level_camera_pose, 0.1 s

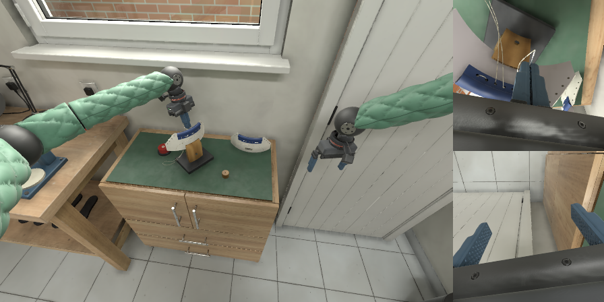R 370 558 476, 0 100 0, -100 0 -9, 110. L -174 534 702, 17 98 -13, 58 0 81, 0. Base. Camera 724, 0 70 71, 100 0 0
R593640369500600500400500491110 L456634425517598487558500581000 B500500500

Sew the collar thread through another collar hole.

L457634425517598487558500581000
